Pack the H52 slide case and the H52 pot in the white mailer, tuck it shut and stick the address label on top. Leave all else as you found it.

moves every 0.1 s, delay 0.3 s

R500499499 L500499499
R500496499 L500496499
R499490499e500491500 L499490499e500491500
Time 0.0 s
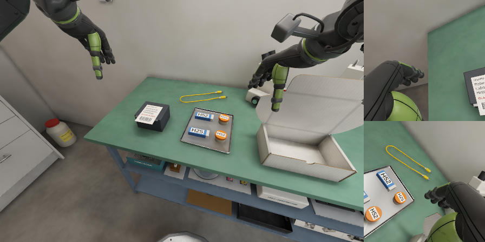C543 R558551334499600501490499600096t515488623i521606624m504606625r487607622l472604602e621539279 L444541356500600500509500400096t515512623i521394624m504394625r487393622l472396602e396530287

R499482499e500482500 L499482499e500483500
R499475499e499478501 L499475498e501478500
R500475498e499480502 L500476498e502479501
R500477498e500480501 L500477499e501479500
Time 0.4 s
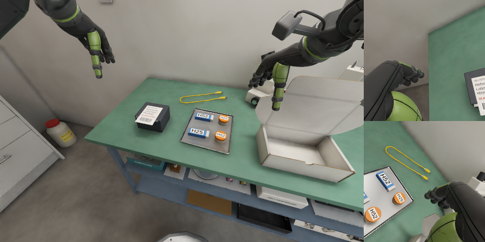C543 R558550334499600501490499600096t515488623i521606624m504606625r487607622l472604602e620540279 L444540356499600500509500400096t515512623i521394624m504394625r487393622l472396602e396531287

R499480499e500479500 L500479499e500480500
R499482499e501481499 L499482499e499482500
R499487499e502485499 L499488499e497486499
R500495499
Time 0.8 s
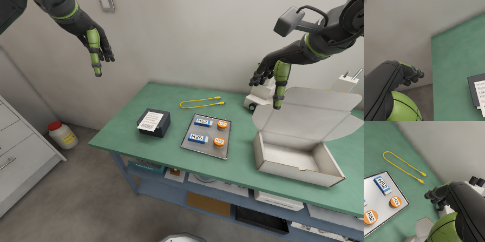C543 R558549333499600501490499600096t515488623i521606624m504606625r487607622l472604602e620539279 L444539356499600500509500400096t515512623i521394624m504394625r487393622l472396602e396530287

hold
hold
hold
hold
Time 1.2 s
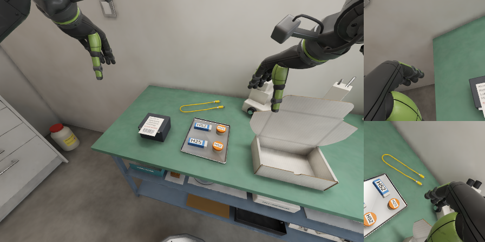C543 R558551334499600501490499600096t515488623i521606624m504606625r487607622l472604602e621539279 L444541356499600500509500400096t515512623i521394624m504394625r487393622l472396602e396530287

B499498498
B496491493
B492481486
B488470478
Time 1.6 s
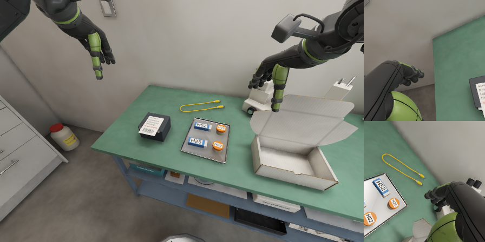C543 R558551334499600501490499600096t515488623i521606624m504606625r487607622l472604602e621539279 L444541355499600500509500400096t515512623i521394624m504394625r487393622l472396602e396530287

B483461470
B479453464
B476448460
B475444457
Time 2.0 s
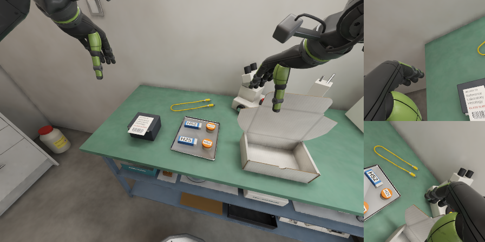C543 R559551333500600501490499600096t515488623i521606624m504606625r487607622l472604602e620539280 L445541355500600500509500400096t515512623i521394624m504394625r487393622l472396602e395530286

B474442456
B474441455
B474443456
B476447459
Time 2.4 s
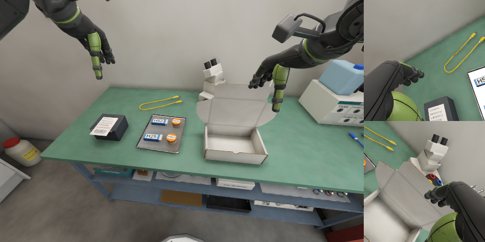C543 R558551333499600501490499600096t515488623i521606624m504606625r487607622l472604602e617539281 L444541355500600500509500400096t515512623i521394624m504394625r487393622l472396602e391530285

B479453464
B482460469
B486468475
B491478483
